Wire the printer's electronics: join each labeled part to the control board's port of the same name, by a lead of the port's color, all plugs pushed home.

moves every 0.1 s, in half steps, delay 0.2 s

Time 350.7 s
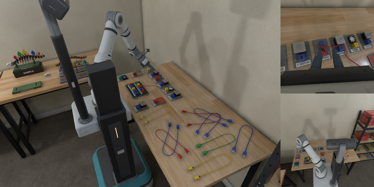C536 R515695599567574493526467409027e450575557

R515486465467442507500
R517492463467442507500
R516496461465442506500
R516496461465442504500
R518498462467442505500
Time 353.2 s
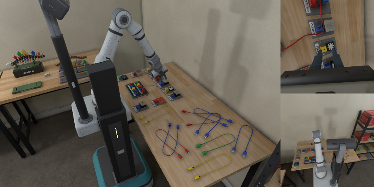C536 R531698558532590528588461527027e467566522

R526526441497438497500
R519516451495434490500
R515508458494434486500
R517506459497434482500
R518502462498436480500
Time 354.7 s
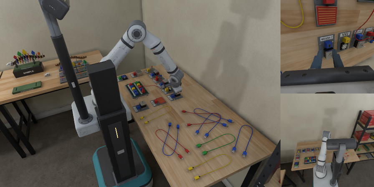C536 R545704524499588547448459575027e489579499

R515500465502438480500
R513500464502436480500
R514500462504436480500
R514502462504436480500
R514502462506436481500
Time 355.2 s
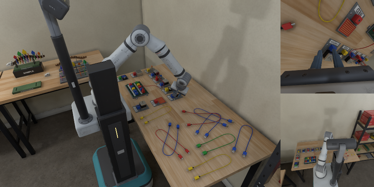C536 R548704515489588546412470537027e492583495

R514502462506436481500
R514502462507436483500
R514504462507436483500
R514508462508436486500
R513514464508436488500
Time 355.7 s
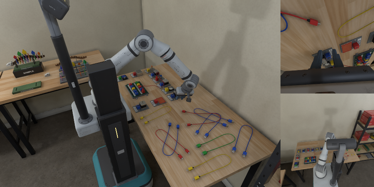C536 R552705504476588540404486475027e498590491

R512520468509436490500
R508524473511438493500
R504528478510444495500
R503530482509452497500
R501524490507466498500
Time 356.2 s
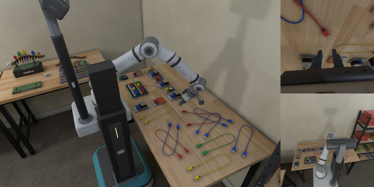C536 R554710496463587531432497427027e505600489

R499512496
hold
hold
hold
R512508493507488512500
R523518486513474525500
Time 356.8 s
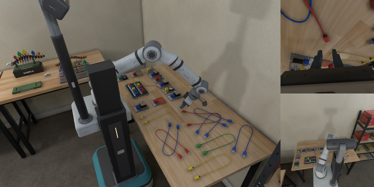C536 R555713495459587528443500418027e507604489

R524534484517468532500
R514538488515470532500
R502532494511480520500
R498526499504492507473
hold
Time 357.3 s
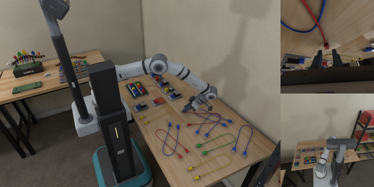C536 R559719491436572526462500407027e518631488

hold
hold
hold
hold
hold
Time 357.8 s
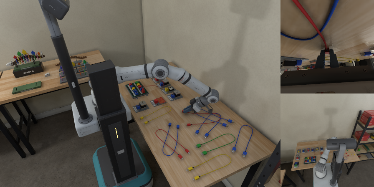C536 R558722491435571525464500407012e518632488

hold
R500482500
R500460500496502499500
R503432497487506496500
R506414494477510493500
R515394484469516486500
R523380473464520481500
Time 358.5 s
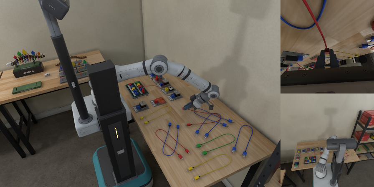C536 R559709491438575522460493409012e515621489

R529372467464524474500
R531372466463526472500
R532370464464528468500
R531370466466528467500
R534368464469530465500
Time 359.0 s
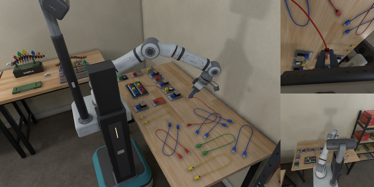C536 R566677483460591506438477425012e502595491

R536368465471530464500
R536368465474532461500
R533372466477532460500
R528384469480530463500
R527398475483526468500
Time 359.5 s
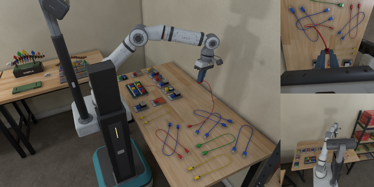C536 R575643474492599489414487451012e488579493

R523414478485522473500
R520424481489520476500
R518428482493518475500
R516430482493516475500
R516430482493516475500
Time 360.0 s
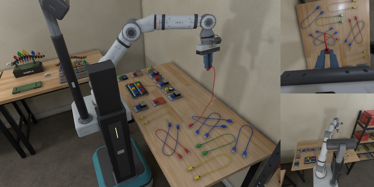C536 R581621468513596477405506470012e481573494

R518430482493518475500
R517430484495518475500
R514434488494516477500
R509444492496510484500
R506456495498504493500
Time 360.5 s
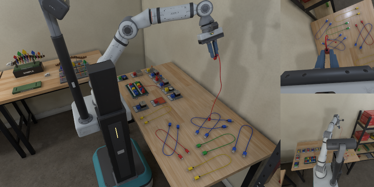C536 R585603463530590469405526484012e478571494

R501474498499502498500
hold
hold
R500500500
hold
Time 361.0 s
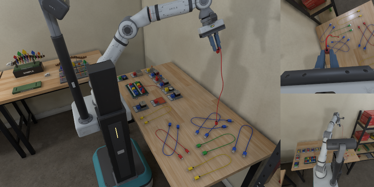C536 R585597463532589467405529486012e478571494

hold
hold
hold
hold
hold
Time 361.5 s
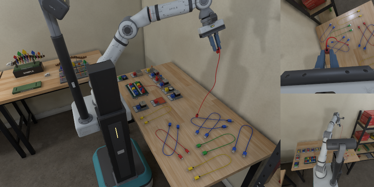C536 R585597463532589467405529486012e478571494

hold
hold
hold
hold
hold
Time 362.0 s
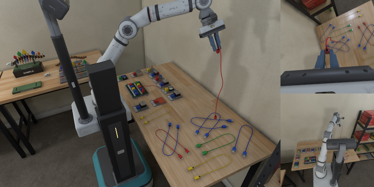C536 R585597463532589467405529486012e478571494

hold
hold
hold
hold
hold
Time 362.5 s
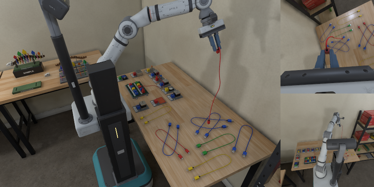C536 R585597463532589467405529486012e478571494

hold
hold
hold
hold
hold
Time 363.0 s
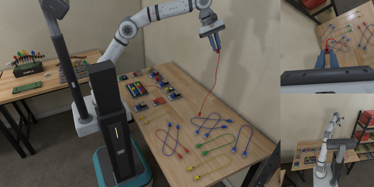C536 R585597463532589467405529486012e478571494

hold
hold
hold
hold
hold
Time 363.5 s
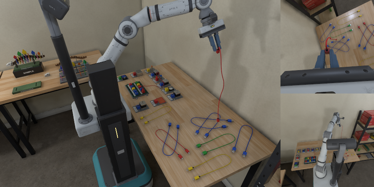C536 R585597463532589467405529486012e478571494

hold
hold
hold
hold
R486502512
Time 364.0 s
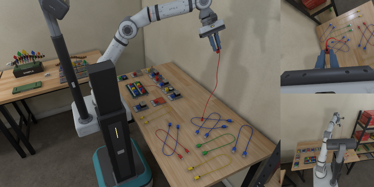C536 R585597463532589467405529486012e478571494

R471506527499502502500
R451506546499502504500
R439512557500504506500
R426524565500504508500
R422538570497504510500
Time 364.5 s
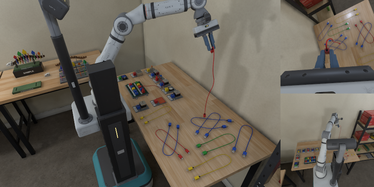C536 R577599471530589466405527487012e469565498

R431562561497506511500
R449584545495508515500
R460602534497508518500
R460604536495508517500
R447590551492504512500
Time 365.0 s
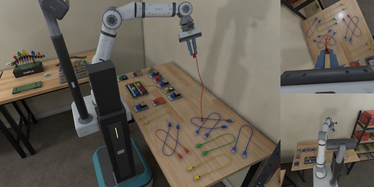C536 R561616484518591462402516492012e458560503

R435572564491500510500
R425562575491494508500
R421564581491492508500
R421566582490490505500
R421566582490488505500
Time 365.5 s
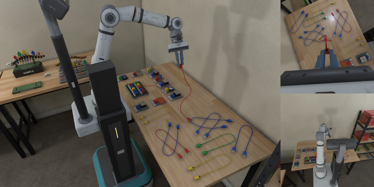C536 R544636501511588455401507489012e452558509

R421564583490486505500
R421566581491484503500
R423566581489480501500
R423564583489478501500
R424564584489476501500
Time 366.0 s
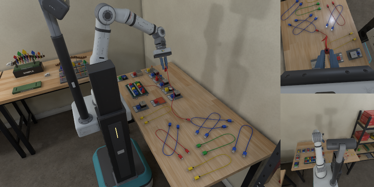C536 R524654522516584448403503475012e445556515

R424566584489476501500
R424566584490474499500
R426566584490472497500
R426566584492470498500
R426566586493470496500
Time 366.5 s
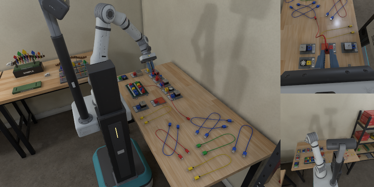C536 R505670544530578444411500454012e444559528

R428564585495470494500
R431564583495472494500
R441564572497476495500
R453562557497482497500
R472560531496490499500
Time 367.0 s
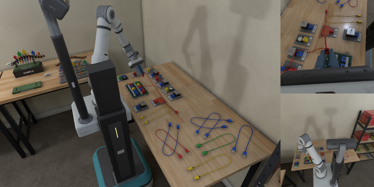C536 R487687565547573450426501433012e440566549

R488556513496496499500
R497546503
R499534502
R502518501500500500500
hold
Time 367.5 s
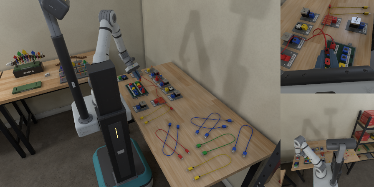C536 R483700569550571450429500429012e441575562

R500500500
hold
R498502501
R492510512
R487520523500502500500
R488532519
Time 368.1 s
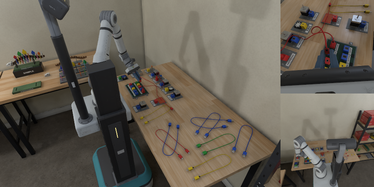C536 R483701570550571450429500429012e441576563

R493540510
R497538503
R500530500
R500522500
R500516500
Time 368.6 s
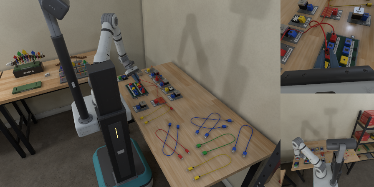C536 R481710573550571449429500430012e441583571

R500512500
R500510500
hold
R498506499499500502500
hold
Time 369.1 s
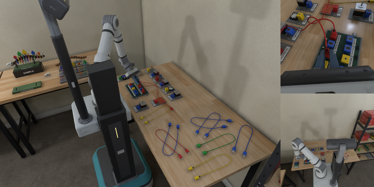C536 R481713573550570449429501430012e442585573

hold
R498512499
R498518499
R498522499
R498522499
